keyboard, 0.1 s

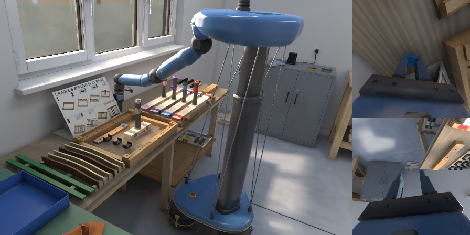R 576 548 2109, 9 81 57, -99 0 15, 44. L -351 775 1784, 0 100 0, 36 0 -93, 25. Base. Camera 790, 3 41 91, 100 -7 0

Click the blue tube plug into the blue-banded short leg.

L> d4 r5 w2 e1 x25
